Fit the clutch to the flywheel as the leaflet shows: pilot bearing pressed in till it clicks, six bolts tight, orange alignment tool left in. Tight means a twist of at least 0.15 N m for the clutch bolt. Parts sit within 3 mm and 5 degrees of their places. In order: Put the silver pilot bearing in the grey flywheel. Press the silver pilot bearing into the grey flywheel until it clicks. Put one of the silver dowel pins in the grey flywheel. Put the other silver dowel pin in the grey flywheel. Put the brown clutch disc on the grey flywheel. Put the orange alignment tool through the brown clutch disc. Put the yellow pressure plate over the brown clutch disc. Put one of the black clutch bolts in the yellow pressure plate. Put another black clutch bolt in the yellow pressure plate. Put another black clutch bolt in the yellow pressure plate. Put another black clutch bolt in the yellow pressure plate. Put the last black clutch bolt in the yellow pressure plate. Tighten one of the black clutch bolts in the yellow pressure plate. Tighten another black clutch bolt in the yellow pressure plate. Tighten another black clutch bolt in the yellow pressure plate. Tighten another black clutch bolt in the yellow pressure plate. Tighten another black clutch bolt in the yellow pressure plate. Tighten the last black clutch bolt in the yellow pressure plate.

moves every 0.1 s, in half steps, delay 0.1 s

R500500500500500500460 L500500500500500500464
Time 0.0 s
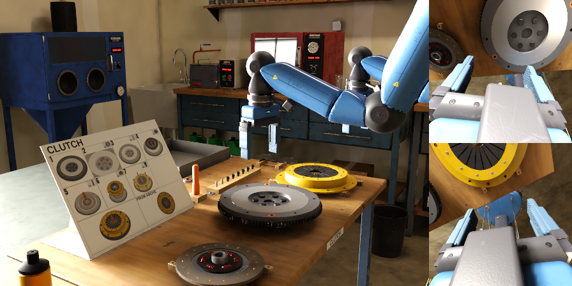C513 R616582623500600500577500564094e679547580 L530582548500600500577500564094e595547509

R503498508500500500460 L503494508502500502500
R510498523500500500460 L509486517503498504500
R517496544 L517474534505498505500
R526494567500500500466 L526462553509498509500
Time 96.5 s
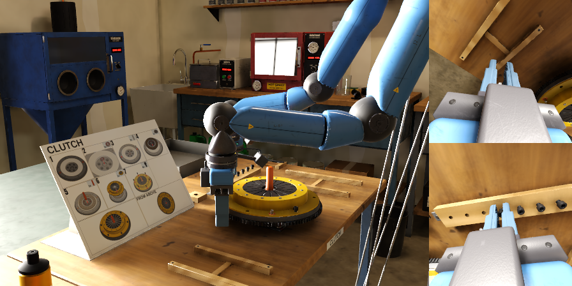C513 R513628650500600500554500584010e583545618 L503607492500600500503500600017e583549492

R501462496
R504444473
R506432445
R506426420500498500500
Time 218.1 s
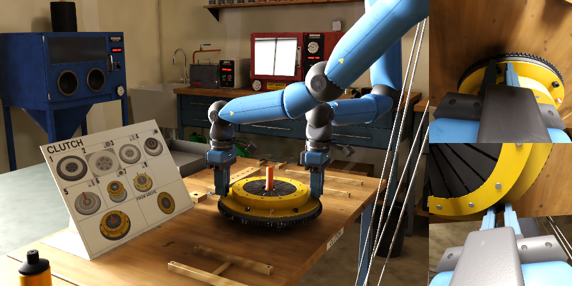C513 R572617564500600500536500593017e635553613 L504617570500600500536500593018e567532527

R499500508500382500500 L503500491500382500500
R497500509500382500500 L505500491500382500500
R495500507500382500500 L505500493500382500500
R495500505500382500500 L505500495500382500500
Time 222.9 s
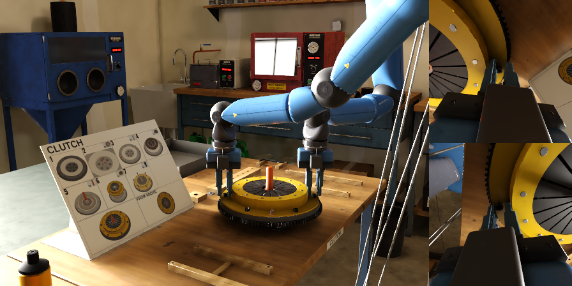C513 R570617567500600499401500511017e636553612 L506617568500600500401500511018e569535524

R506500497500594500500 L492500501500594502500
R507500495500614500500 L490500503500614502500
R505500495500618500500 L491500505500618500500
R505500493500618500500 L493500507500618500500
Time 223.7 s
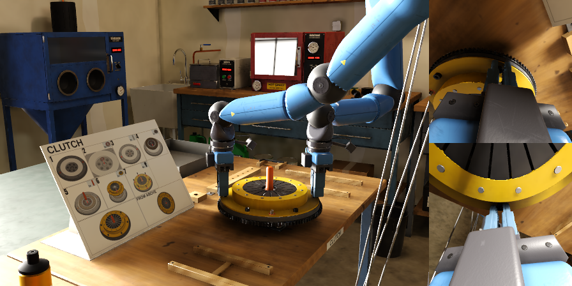C513 R572617565500600500498500600010e636553613 L505617569500600500498500600011e567533526

R495500493500620500500 L500500510500618500500
R493500495500618500500 L502500510502618502500
R493500497500618500500 L503500510502618502500
R492500499500618500500 L503500508502618500500
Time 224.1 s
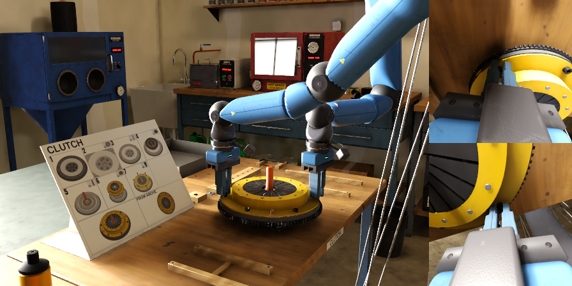C513 R572617563500600500570500572010e634553612 L505617570500600499569500572011e567532527

R492500499500610500510 L505500507500610500510
R494500501500568500507 L503500506500568502507
R498500502500516500500 L499500504502516502500
R502500502500454502500 L495500505502454500500
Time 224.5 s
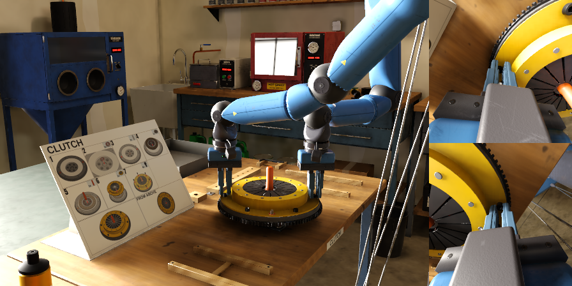C513 R570617562501600500600499498010e633553611 L507617571500600499600500498011e568533527

R507500503500406502500 L494500501500406500500
R506498501500384500500 L493498497500386500500
R507498503500380500500 L493500495500382500500
R505500505500382500500 L495500493500382500500
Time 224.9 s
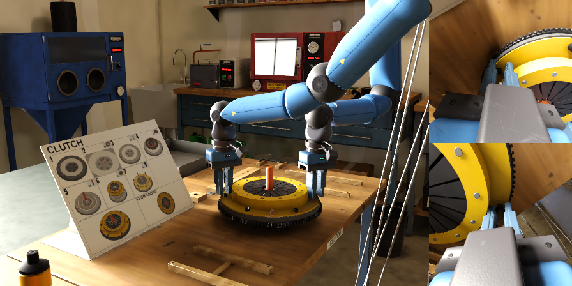C513 R571617563500600500587500550017e634553612 L505617571500600500586500550018e567532527

R505500507500382500500 L497498492500382500500
R503500508500382500500 L499500492502382500500
R501500508500382500500 L499500492502382500500
R499500508500382500500 L501500492500382500500
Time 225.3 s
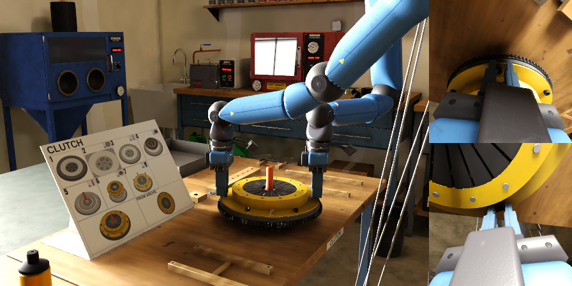C513 R572617564500600500515500599017e636553613 L504617570500600500515500599018e567532527

R497500507500382500500 L503498493500382500500
R495500505500382500500 L505500493500382500500
R495498505500382500500 L507500493500382500500
R495498505500382500500 L508500497500382500500
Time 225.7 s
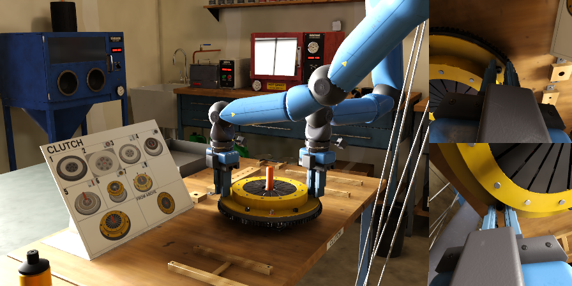C513 R571617566500600499432501573017e637553613 L505617568500600500432500573018e568534525

R492500503500390502482 L508500499500390500482
R496500501500432502500 L504500499500432500500
R500500500500476500500
R500500500
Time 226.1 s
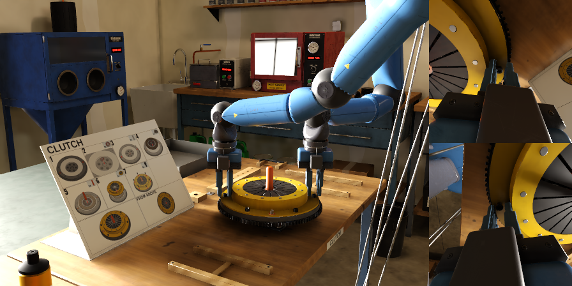C513 R570617567500600500400500508013e636553612 L506617567500600500400500508018e570535524

L502500500500500500500
hold
hold
hold
hold
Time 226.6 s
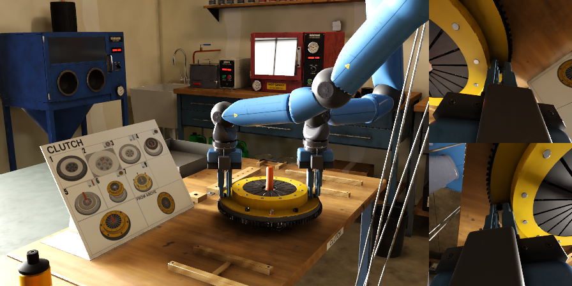C513 R570617567500600499400500507010e636553612 L506617567500600500400500507011e570536524

R504500499502550500500 L496500501500550500500
R506500499502600500500 L492500501500598500500
R508500497500616500500 L490500503500616500500
R505500495500616500500 L491500505500618500500
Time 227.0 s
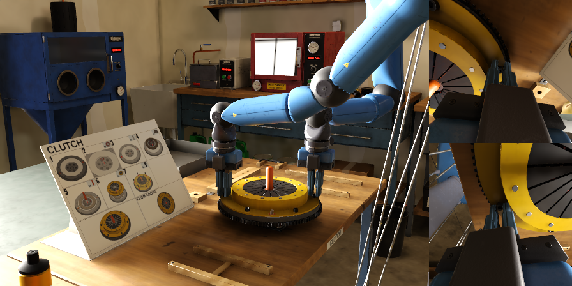C513 R571617566500600500415500552010e636553612 L506617568500600500414500552011e569535525

R505500493500618500500 L493500507500618500500
R503500493500618500500 L493500507500618502500
R501500492498618500500 L495500509500618502500
R499500492498618500500 L496500511500618500500
